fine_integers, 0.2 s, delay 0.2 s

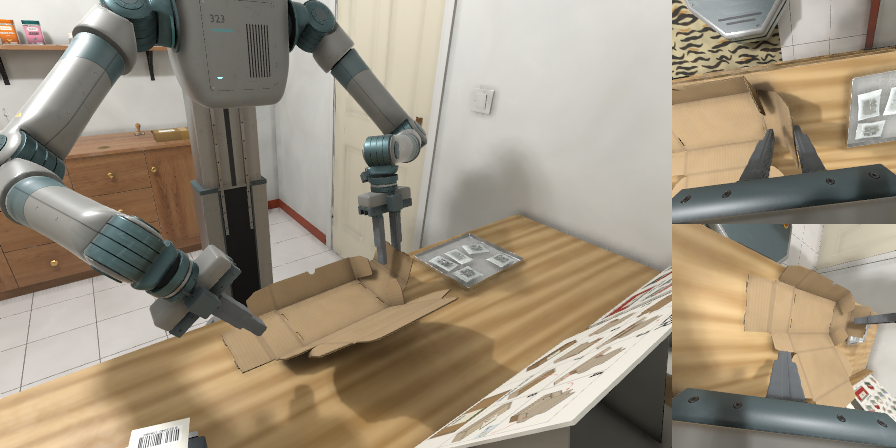R 629 -210 122, 0 62 -79, 0 79 62, 0. L 537 176 91, 25 -1 -97, 0 100 -1, 35. Base. Camera 1108 -373 567, -74 50 -45, 55 83 2
62900,-20970,12196,-46,29690,10214,0,53670,17603,9143,28,28869,-86,3496,0,0,0

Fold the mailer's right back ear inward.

62951,-20964,12081,-28,29711,10174,0,53345,16149,14456,23,28380,-80,3547,2,-4,0
